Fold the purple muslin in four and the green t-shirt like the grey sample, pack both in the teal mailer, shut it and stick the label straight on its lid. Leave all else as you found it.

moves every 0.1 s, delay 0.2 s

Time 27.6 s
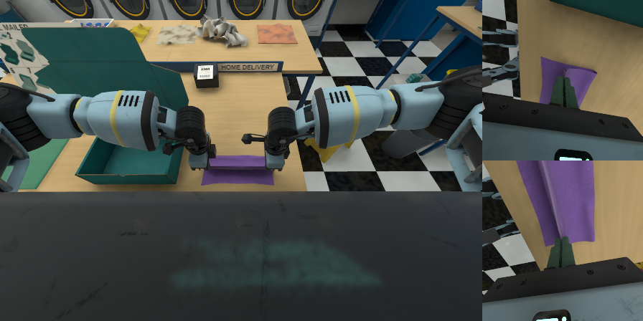C559 R528630317499600500502500600002e598546302 L472629318500600500502500600002e401550301 E500560

R501511498 L499510498
R501510499 L499510499
R501509499 L499510499
R500509500 L499509499
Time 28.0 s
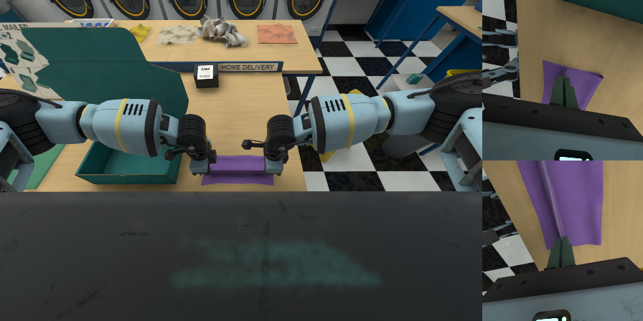C559 R528634315500600500502500600002e597549302 L472633316501600500502500600002e401553301 E500560

hold
R501503500 L499502501
hold
hold
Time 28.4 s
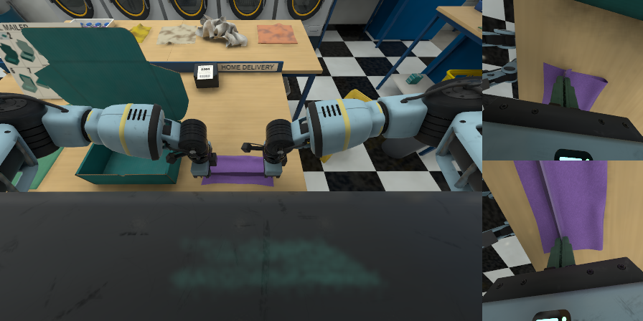C559 R528637315499600500502500600002e597551302 L472636316500600500502500600002e401555301 E500560

hold
R501500501500500499510 L499501501500500500510
R501500501500500499507 L499501500500500500507
hold
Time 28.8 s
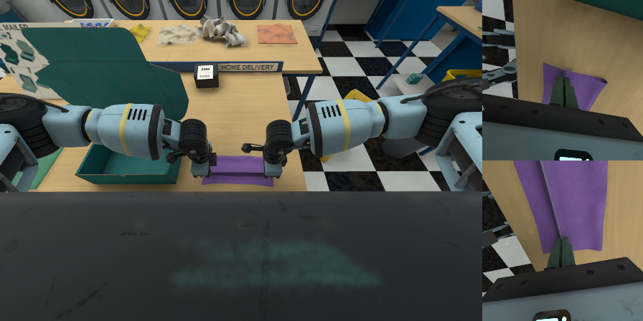C559 R528637315499600500502500600002e597551302 L472636316500600500502500600003e401555301 E500560

R500500500
R500500500500500500515 L501500501500500500515
hold
R500499500 L500500500
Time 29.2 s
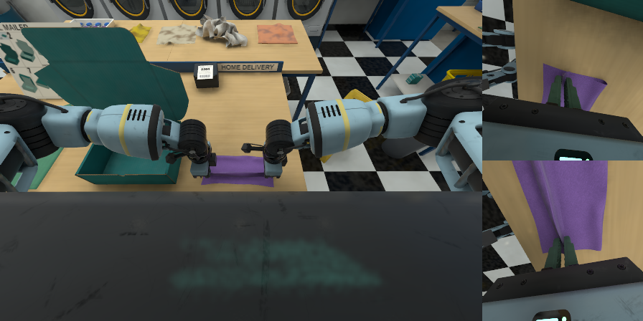C559 R528637315500600500502500600010e597551302 L471636316500600500502500600008e401555301 E500560

hold
R500500499500500500520 L500499499500500500520
R500500499
R500499499500500500526 L500499500500500500526
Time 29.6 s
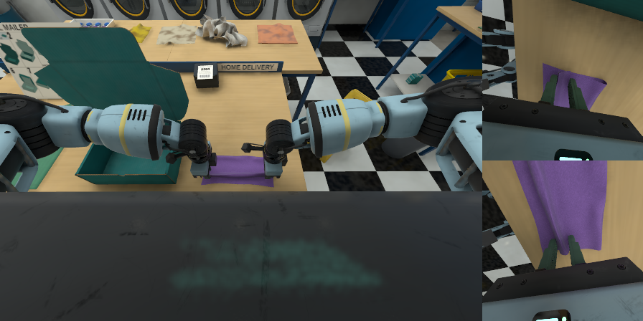C559 R528637315500600500502500600037e597550302 L471636316500600500502500600037e401555301 E500560

hold
R500499499500500500520 L500499500500500500520
hold
R500499499500500500509 L500500499500500500509
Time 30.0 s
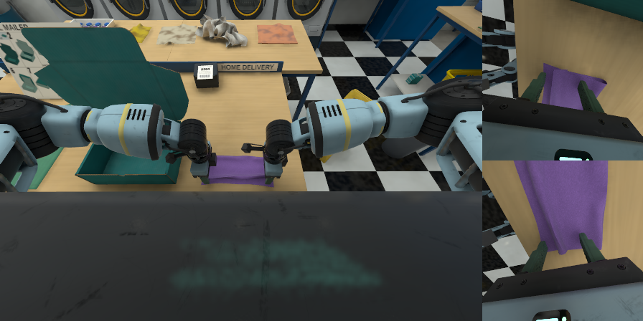C559 R528637314500600500502500600069e597550302 L471636316500600500502500600070e401555301 E500560

L500500499
hold
hold
R499502496 L500501496
R499504492e499500500 L500503493
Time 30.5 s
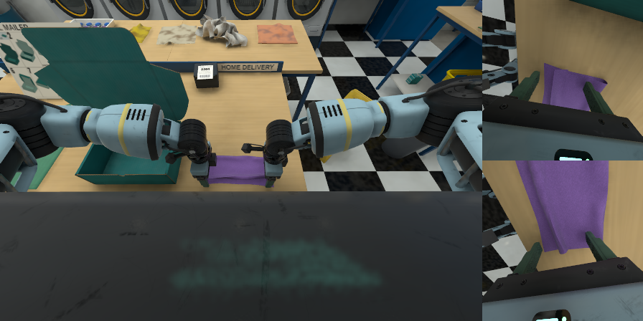C559 R528636314500600500502500600085e597550302 L471636315500600500502500600085e401555301 E500560

R499505490e499500500 L500504491
R499503491500500500497 L500503491500500500497
R500502491 L500502491
R501501492 L500500492500500500496
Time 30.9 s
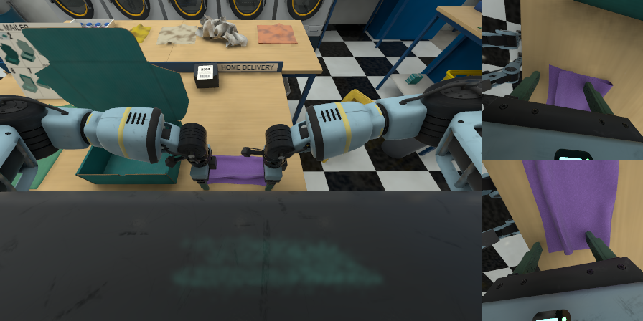C559 R528638311500600500502500600085e596551302 L471637312500600500502500600083e400556300 E500560

R501501492500500500494 L500500492
R500500491500500500490 L500500492500500500497
R500500492 L500500492
R500500492500500500497 L499500492500500500497
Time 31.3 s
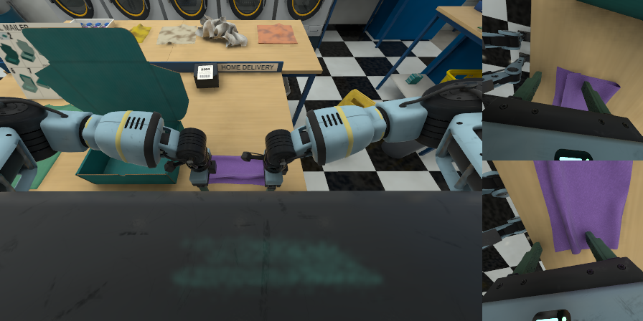C559 R528638307500600500502500600080e597551302 L471638309500600500502500600076e400556300 E500560

R500500492 L499501492
R499500492500500500497 L500500492500500501496
R499500492 L500500492
R500500492499500500497 L500500493500500500497
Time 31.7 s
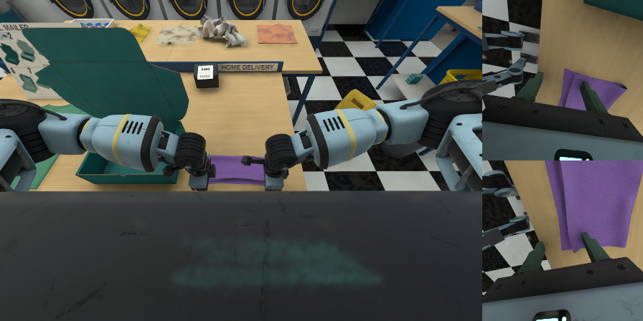C559 R528638304500600501502499600069e597552302 L471638306500600500502500600069e399557300 E500560

R500500493 L500500493
R500500493500500500500 L500500493
R500499493 L500499492
R500498493500500500496 L500498492500500500496e500497501
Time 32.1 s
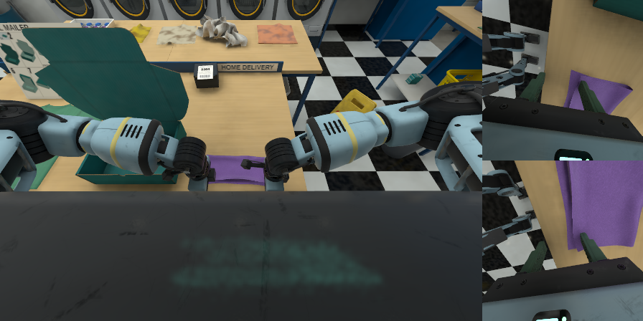C559 R527638301500600500502500600066e597552302 L471637302500600500502500600066e399557299 E500560

R500496493 L500496493
R500494493 L500494493
R500493493 L500493493
R500493493 L499493494
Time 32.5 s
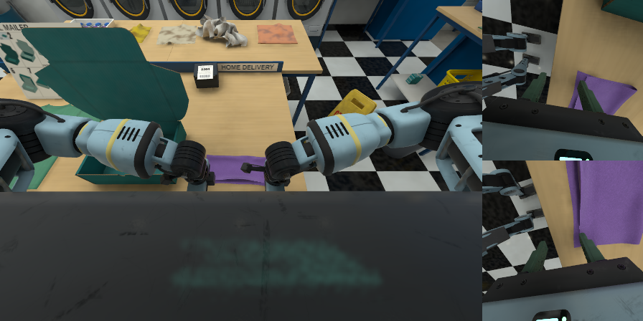C559 R527637297500600500502500600062e598552302 L471636299500600500502500600062e399556299 E500560

R500495496 L499495496
R500498499500500500497 L500498499
hold
hold
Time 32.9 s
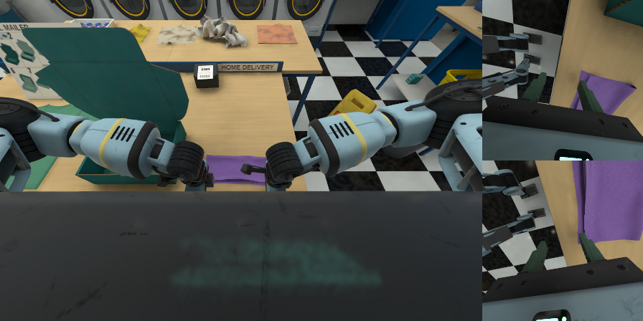C559 R527634295500600500502500600059e598551302 L471634297500600500502500600062e398555299 E500560

hold
hold
R500500505500500500496 L500500505499500500494
R500500509499500500489e499495501 L501500510499500500487
R501500513 L501500514
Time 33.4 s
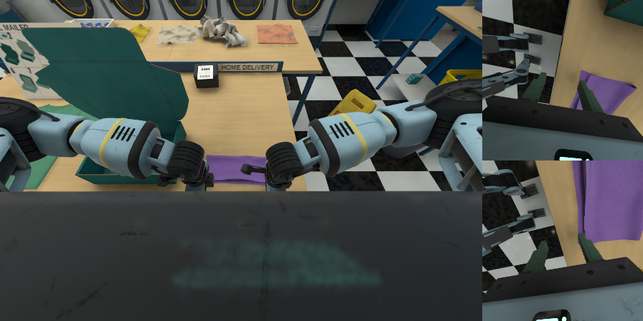C559 R527634295500600500502500600055e598551302 L471634297500600500502500600061e398555299 E500560

R501500515499500500490 L500500515499500500490
R500500517 L500500517
R500500518499500500488 L501500519499500500487
R500500519499500500500 L500501520498500500500
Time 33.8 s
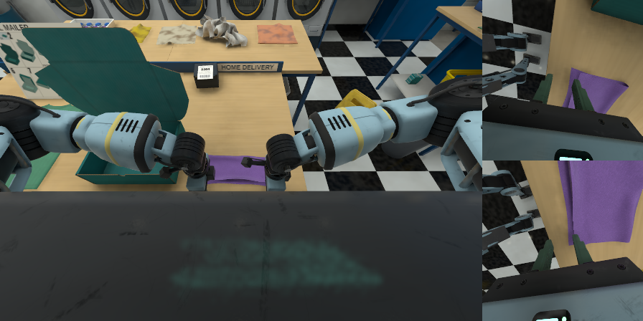C559 R528635301500600499502501600038e598550302 L471634303500600499502501600039e399554300 E500560

R501501519499500500487 L500501519498500500488
R501501516499500500500 L501500517
R500501513499500500500 L501501514499500500500
R500502510499500500500 L500502510
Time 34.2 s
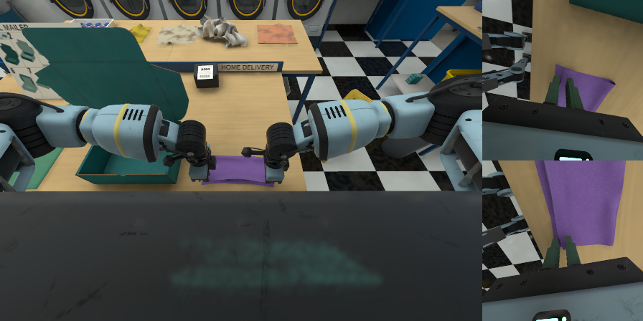C559 R528635309500600497502503600013e598549302 L471634311500600496502504600014e400554300 E500560

R500504508 L500504508
R500505505 L500505506
R500505504 L500506504
R500505503 L500506502
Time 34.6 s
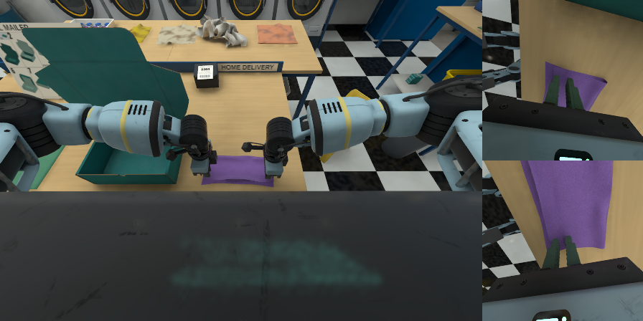C559 R528636313500600496502504600013e597550302 L472635316500600495502505600014e402555301 E500560

R500505501 L500505501
R500503500
hold
hold
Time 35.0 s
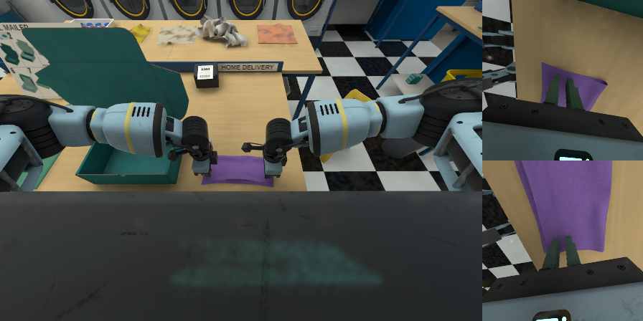C559 R528638314500600496502504600013e596551302 L472637317500600495502505600014e402556301 E500560

R500501500
L500501500
R500502500 L500502500
L500502500
R500502500 L500502500
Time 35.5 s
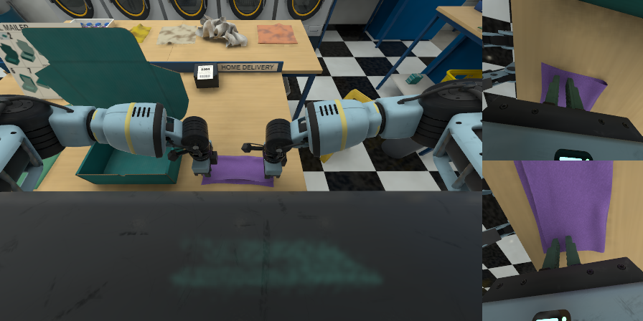C559 R528639314500600496502504600013e596552302 L472638317500600495502505600014e402556301 E500560

L500502500
R500502500 L500502500
R500502500500500500497 L500502500500500499497
R500501499500500500503 L500501499500500499503
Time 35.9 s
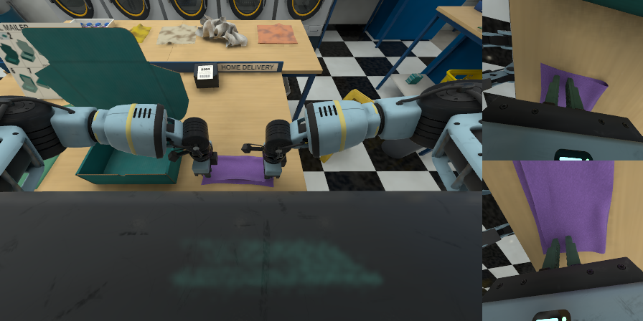C559 R528639314500600496502504600013e596552302 L472638317500600495502505600014e403556301 E500560

R500498499 L500498498500500500500
R500498498500500500507 L500498498501500500510
R500500498501500500500 L500499498
R500502497501500500504 L500500497501500500504
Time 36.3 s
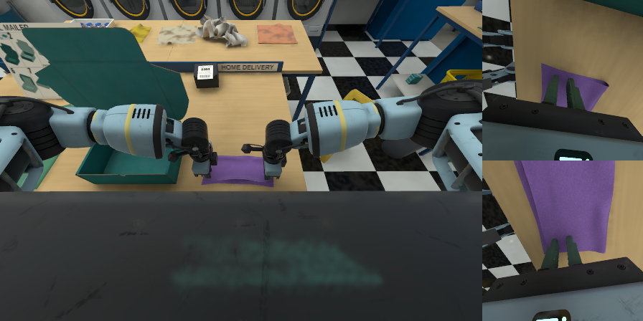C559 R528639314500600496502504600021e596552302 L472638316500600496502504600021e402556301 E500560

R500502497 L500501497
R500502497501500500504 L499502498500500500505
R500502497 L500502498500500500500
R500502497500500500505 L500502497501500500504
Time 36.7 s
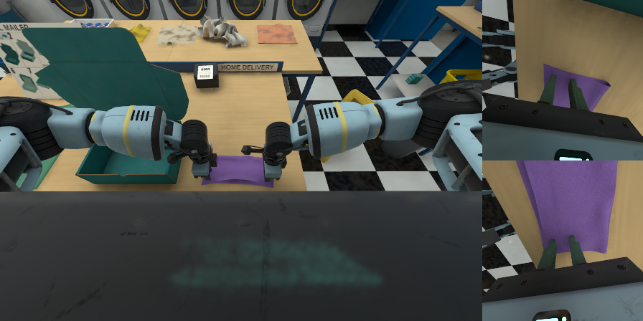C559 R528639313500600497502503600029e596552302 L472638315500600497502503600030e402556301 E500560

R501502497 L500502497
R501502497500500500504 L500501497500500500504
R500501497 L500501497500500500500
R500501497500500500505 L500502497500500500504
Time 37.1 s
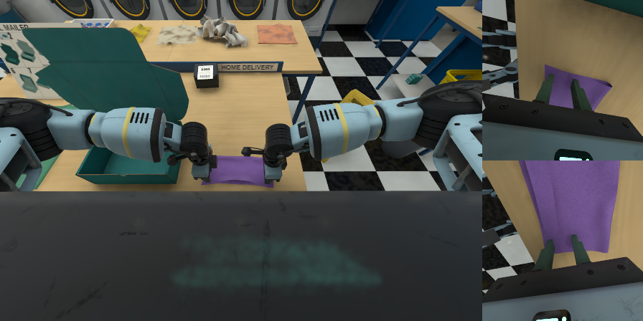C559 R528639312500600498502502600037e597552302 L472639314500600498502502600038e401557301 E500560

R500502497 L500501497500500500500
R500502497501500500504 L500501497500500500505
R500501497 L500501497
R500501497500500500504 L500502497500500500504
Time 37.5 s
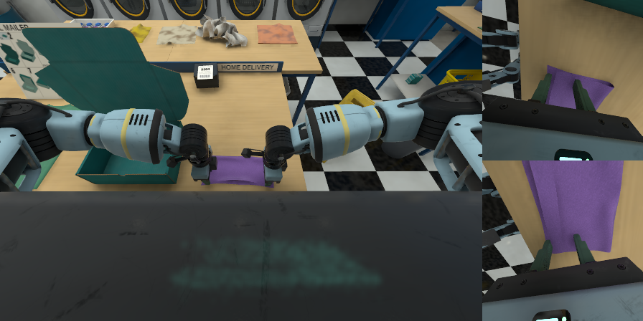C559 R528639311500600499502501600046e597552302 L472639313500600499502501600047e401557300 E500560

R500501497 L500501497
R500501497499500500504 L500501497500500500504
R500501497
R500502498500500501505 L500502498500500500504
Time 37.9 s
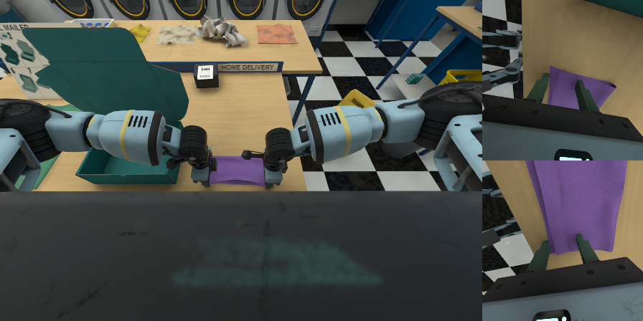C559 R528639309500600500502500600055e597552302 L472639312500600500502500600055e401557300 E500560

R500501498 L500501497
R500501498500500500504 L500501497499500500504
R500501497 L500501497
L500502498500500500500
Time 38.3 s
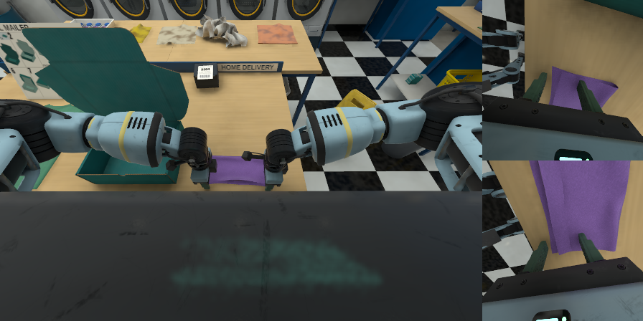C559 R528639309500600500502500600064e597552302 L472639311500600500502500600063e400557300 E500560

L500502498
R500501499
hold
hold
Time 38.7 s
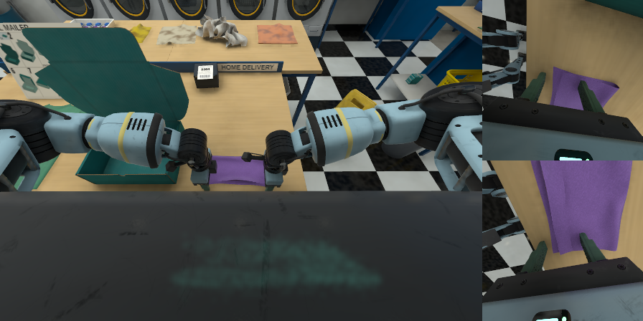C559 R528639308500600500502500600064e597553302 L472639311500600501502499600064e400557300 E500560

L499500499
R500500499 L499499499
R500499498 L500499499
R500500497 L500499498
R499500496 L500500496
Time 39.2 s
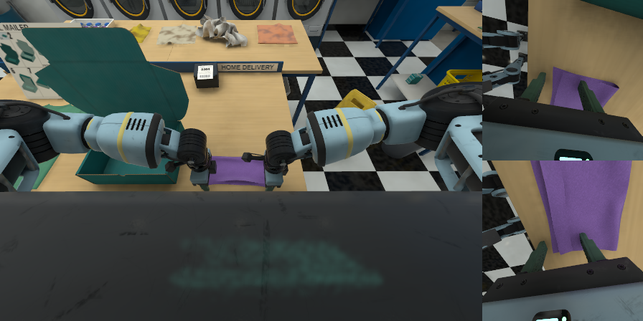C559 R528639308500600500502500600064e597552302 L471638310500600500502500600063e400557300 E500560

R500500494 L500500496
R500500494 L500500495
R500500495 L500500495
R500500495 L500501495
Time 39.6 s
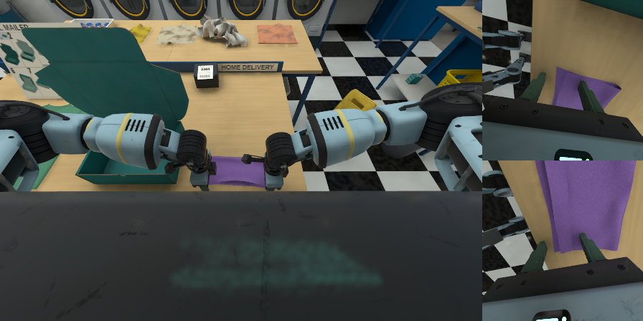C559 R528639306500600500502500600064e598553302 L471638309500600500502500600063e400557300 E500560

R500501495 L500501496
R500501495 L500500496
R500500495 L500500495
R500500496
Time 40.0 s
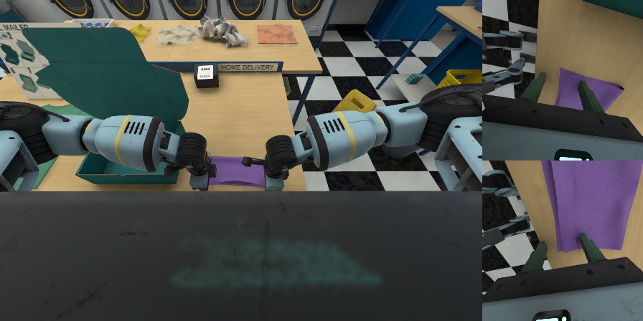C559 R528639304500600500502500600064e598553301 L471638307500600500502500600063e399558299 E500560

hold
hold
hold
L500499500
R500499500 L500499499
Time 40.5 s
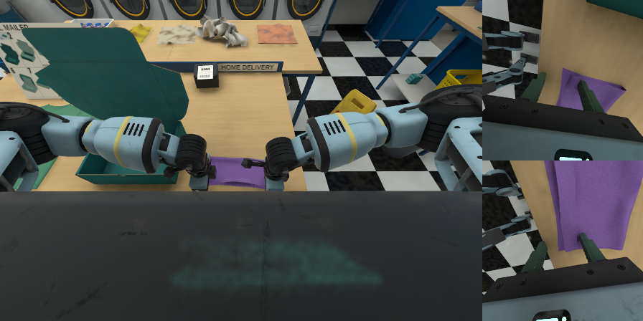C559 R528639302500600500502500600064e598553301 L471638305500600500502500600063e399558299 E500560

R500499499 L500498498
R500500498 L500498497
R500500498 L500497497
R500500498 L500496496
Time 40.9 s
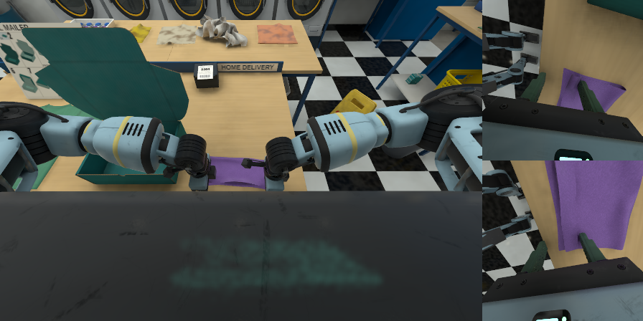C559 R528639302500600500502500600064e598553301 L471638305500600500502500600063e399558299 E500560

R500500497 L500495496
R500500497 L500496495
R500500497 L500497495
R500500497 L500498494
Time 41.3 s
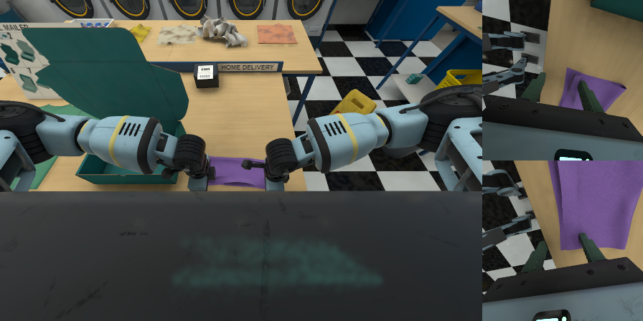C559 R528639301500600500502500600064e598553301 L471636303500600500502500600063e399557299 E500560

R500501497 L499499494
R500501497 L499499494
L500500496
R500500499
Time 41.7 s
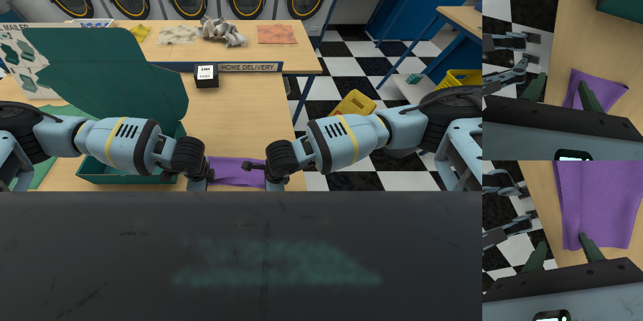C559 R528639300500600500502500600064e598554301 L471635301500600500502500600063e398557299 E500560

hold
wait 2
R500499499
hold
R500498498
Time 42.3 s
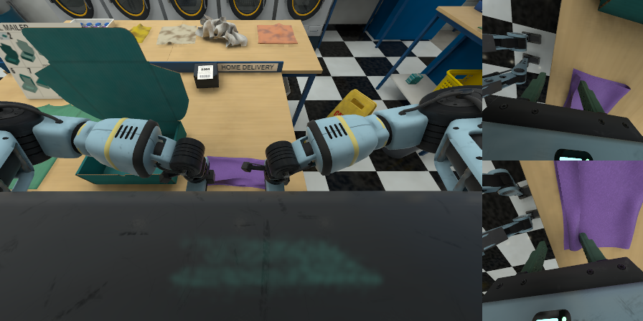C559 R528639299500600500502500600064e598554301 L471635300500600500502500600063e398557299 E500560

R500497497 L500500499
R500496497
R500496497 L500500499
R500496496
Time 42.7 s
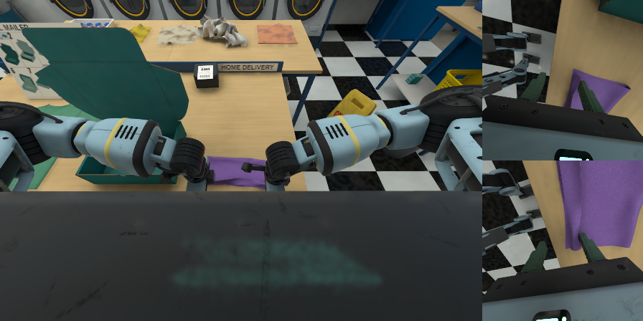C559 R528638298500600500502500600064e598553301 L471635300500600500502500600063e398557299 E500560

R500497495
R500497495 L500500499
R500497495
R500498494
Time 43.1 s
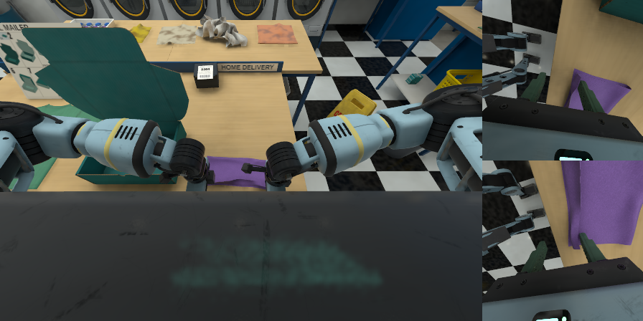C559 R528637297500600500502500600064e599553301 L471635300500600500502500600063e398557299 E500560

R500499493 L500500499
R500500492 L500500497
R499501492 L500500494
R499501492 L500501492
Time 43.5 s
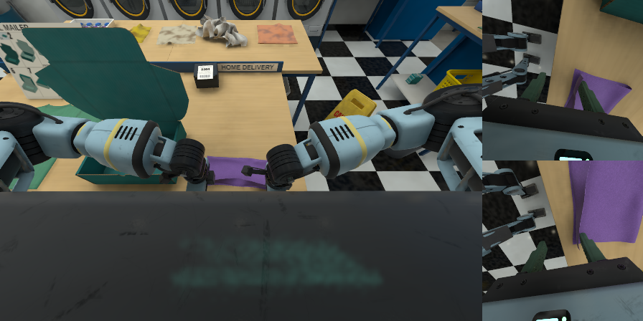C559 R528636294500600500502500600064e599553301 L471635299500600500502500600063e398557299 E500560

R500501492 L499501492
R500503492e498500501 L499502492
R500504492 L500503492
R500504492 L500504492
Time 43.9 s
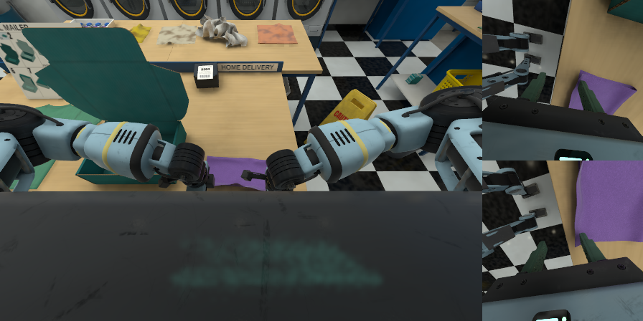C559 R527636290500600500502500600064e598554301 L471635296500600500502500600063e397558298 E500560

R500504492 L500504492
R500503492 L500503492
R500502493 L500502493
R500501493 L500502493
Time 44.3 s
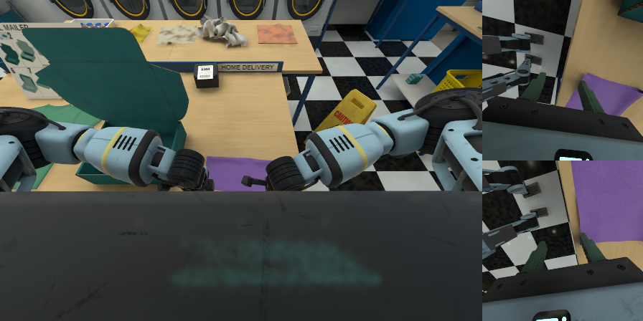C559 R527638287500600500502500600064e598555301 L471637293500600500502500600063e397560298 E500560

R500500493 L500500493
R500497493 L500497494e500497501
R500494494 L500494495e500495502
R500490497 L500490496e499493502
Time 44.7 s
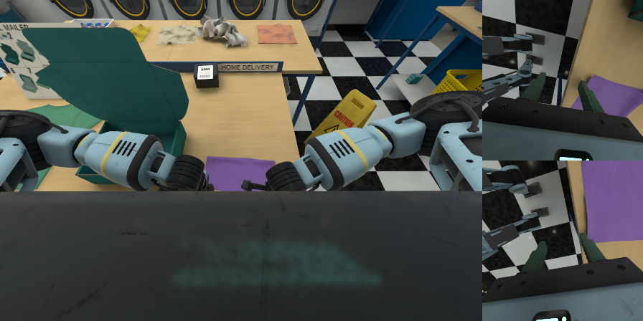C559 R527638284500600500502500600064e597556301 L471637289500600500502500600063e398560298 E500560

R500487498 L500487498
R500490499 L500490500
R500497500
hold
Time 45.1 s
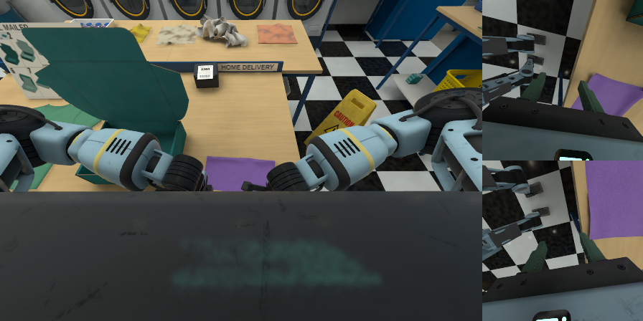C559 R527634282500600500502500600064e597554301 L471633288500600500502500600063e397558298 E500560

hold
R500499501500498500500 L500497500500503500500
R500497503500495500500 L499494500500505500500
R501496504500493500500 L499492500500506500500
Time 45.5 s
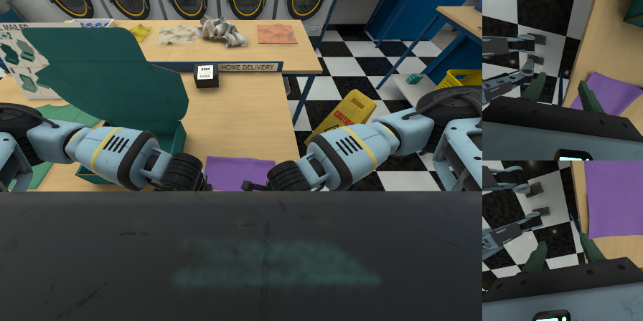C559 R527633282500600500502500600064e597554301 L471632288500600500502500600063e397557298 E500560

R501497504500493500497 L499491500500507500497
R501497504500492500500 L499490500500507500500
R501496505500492500500 L498490501500507500500
R501496506500491500500 L498489501500509500500
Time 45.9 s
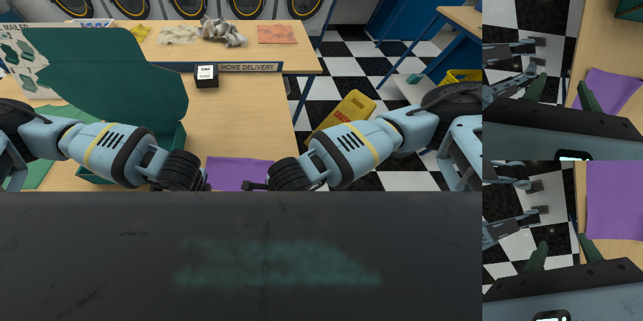C559 R527632284500600500492500600061e598552301 L470629288500600500512500599060e397555298 E500560

R501496506500490500500 L497488501500510500500
R502495506500489500500e500489501 L496488501500510500500
R502495507500488500496 L495487501499511500497
R501495508500487500500 L494486501500512500500
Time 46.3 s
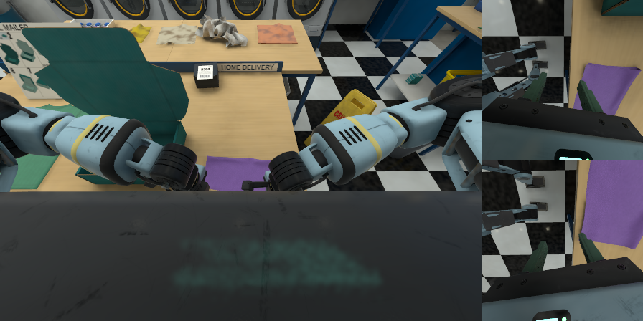C559 R528630286500600500477500597061e598549302 L469624288501600500525500597060e395551298 E500560

R501496508500486500494 L493486502500513500500
R502496509500485500500 L492486502500515500500
R502497510500484500500 L491486502500515500496
R501498510501483500500 L490487502499516501500
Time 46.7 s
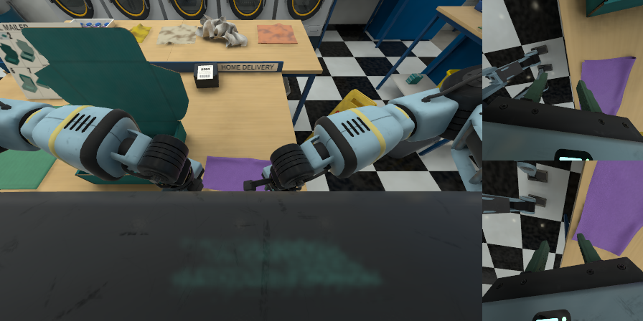C559 R529628290500600500458500591055e599545302 L466618289501600500543500590057e392546297 E500560

R501499510501482500496 L489488503500517501500e490485493
R502500511500482500500 L487489503500516500500
R502500512500482500500 L484488503500516500497
R501501512500482500500e498493501 L481488504500517500500
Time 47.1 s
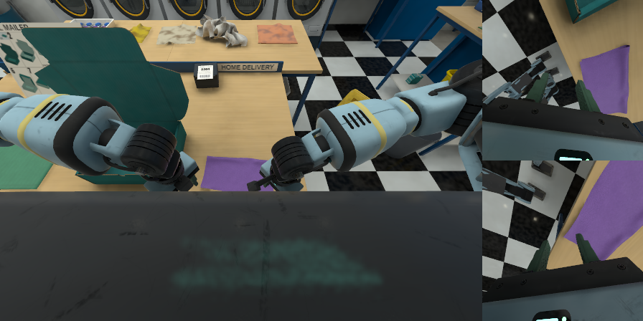C559 R529627294500600500436500577051e599542302 L462612290500600500564500577053e388541294 E500560

R501501512500482500495 L478489505499518500500
R502501511500482499500 L477490505499517500500
R502502511501482500500 L476490505500516500496
R501502512501483500500 L474491505500516501500
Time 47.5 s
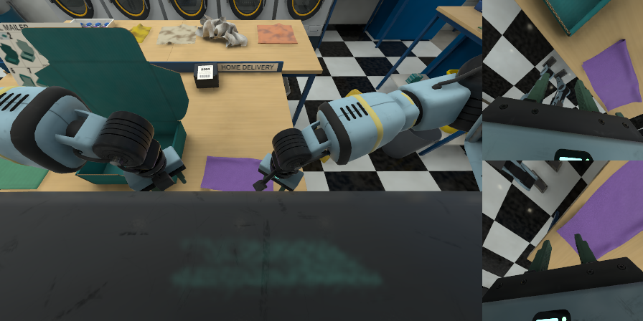C559 R530628299500600500418500557046e599539302 L453607292500600500582500558050e380536287 E500560

R501502512500484500497 L474492505500515501500
R501503511500485500500 L474493506500515500500
R502504510500485500500 L474494506500514500497
R501504509500486500500 L475494505500513500500
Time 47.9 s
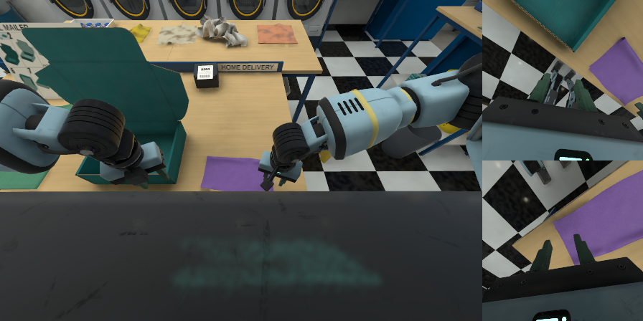C559 R531629304500600500406500534043e599538302 L442603294500600500593500537046e370535276 E500560

R501504508500488500497 L476495505500512501500
R501504507500489500500 L478497505500510501500e491498481
R501503508501491500500 L479497504500510500500
R501503507501495500500 L481497504500509500500
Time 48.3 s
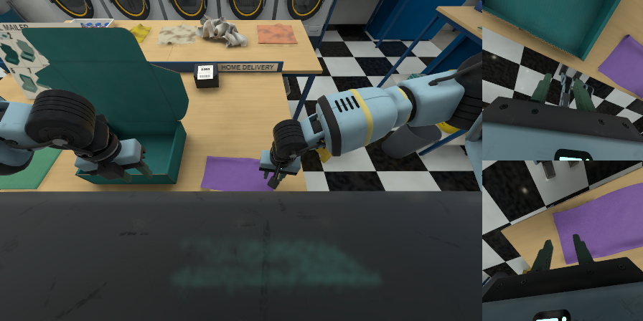C559 R532631309500600500401500512040e598539302 L430601297500600500599500517043e363535263 E500560

R500504505500498500500 L482498504500508500497
R500503506 L483498504500507500500
R500503506 L484499503500507501500
R501503505 L485499503500506501500
